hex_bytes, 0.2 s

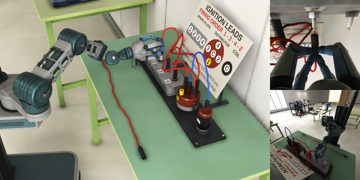R 130 1037 1545, 92 -4 40, -30 -73 62, 15, tips 0 -19 155, 24 0 156, 0 15 159, -9 0 158. Base. Camera 1204, 0 65 76, 100 0 0

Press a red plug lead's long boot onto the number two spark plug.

8347CB7FA800800800FF5800800800800800800800800800800800800800800800
